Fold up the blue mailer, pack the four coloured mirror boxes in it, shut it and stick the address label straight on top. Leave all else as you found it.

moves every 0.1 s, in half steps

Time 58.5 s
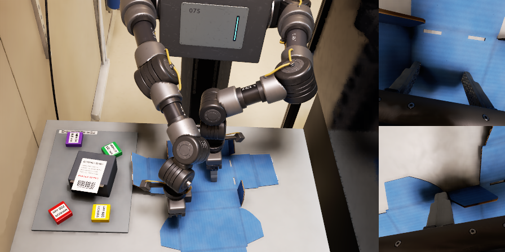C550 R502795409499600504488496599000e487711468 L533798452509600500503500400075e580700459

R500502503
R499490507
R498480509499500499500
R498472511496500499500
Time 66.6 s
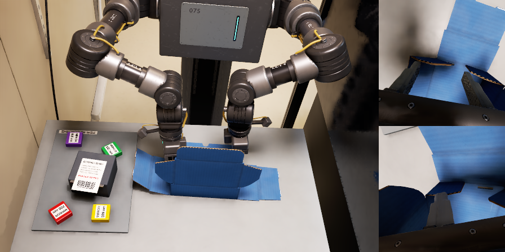C550 R499783435505591459489541591000e440694470 L552782454510599501501500400076e597682462

L500498467
L499502469
L500504470
L500506470
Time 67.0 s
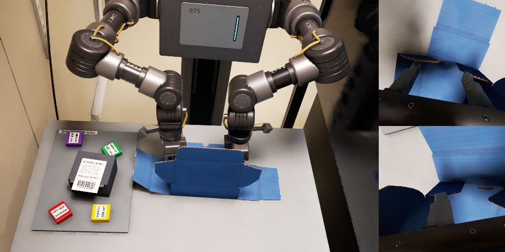C550 R499783435505591459489541591000e440694470 L552782448510599501501501400076e596683462

L500508473
L499508477
L499508483
L500508489
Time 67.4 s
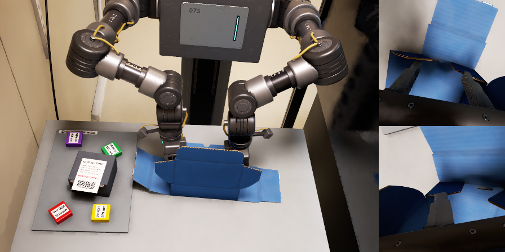C550 R499783435505591459489541591000e441694470 L551783445510599501501500400075e595684461

L500508494
L500508497
hold
hold
L501472499e500474508
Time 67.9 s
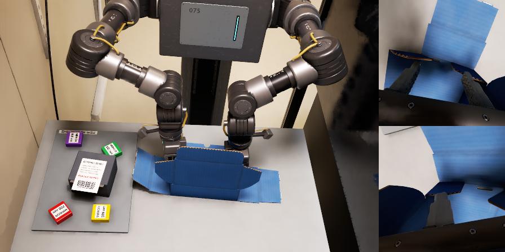C550 R499783435505591459489541590000e441694470 L551783444510599500501500400076e595685461

L499442501
L487432520500504500500
L479452546500506500500
L500496559501508499500
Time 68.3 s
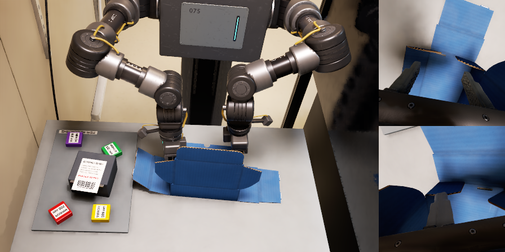C550 R499783435505591459489541591000e440694470 L549772450510599499498499400076e595676464

L524536557503508500500
L530556541503508500500
L519550523501506501500
L507530510
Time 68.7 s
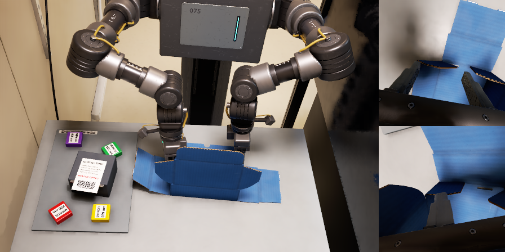C550 R499783435505591459489541591000e440694470 L554782457510599500494500400076e599681463

hold
hold
hold
hold
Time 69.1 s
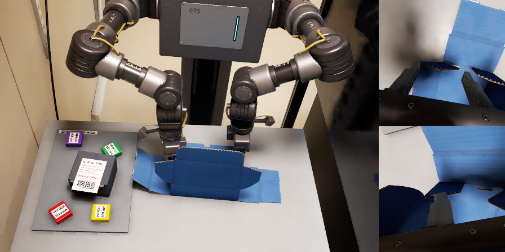C550 R499783435505591459489541591000e440694470 L554782458510599500494500400076e599682462

hold
hold
L497500500
hold
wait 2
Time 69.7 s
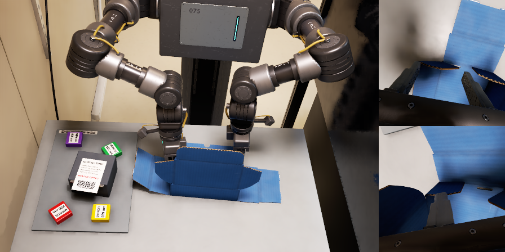C550 R499783435505591459489541591000e440694470 L554782458510599500494501400076e599682462

L501506496499500499500
L501512493
L501512490e493502499
L499504486
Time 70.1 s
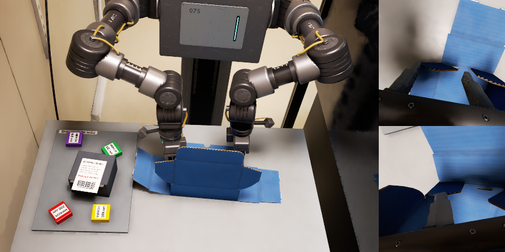C550 R499783435505591459489541591000e440694470 L554784456511599499494500400076e598683462

L498494476
L497490468
L497490459
L497494459
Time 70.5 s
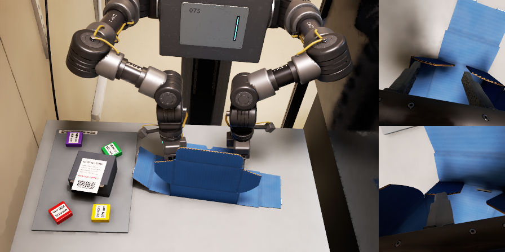C550 R499783435505591459489541591000e441694470 L553782450511599499494500400076e598682462

L497498459
L496502461
L496506466
L496508472
